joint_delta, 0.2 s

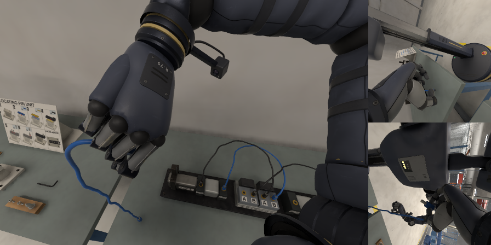R joints 125 34 -89 116 -9 62 62, 253 43 584, 3 69 -72, -100 4 -1, 2, tips 18 34 106, 18 58 108, 6 45 63, -10 43 56, -22 42 51. L joints -8 103 -49 123 -39 42 12, 211 317 159, 30 -36 -88, 73 68 -3, 16, tips 17 -25 106, 17 -69 108, 6 -44 74, -10 -40 66, -21 -39 60. Torso joints 882. Base. Camera 130 -20 745, 68 -19 -71, -27 -96 0

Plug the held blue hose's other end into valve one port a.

R500502501502500499500498t501516490i503486491m500500500r500500500l501500500 L499500502502498499504499i500500500m499500499r500500499l500500500 B489500460
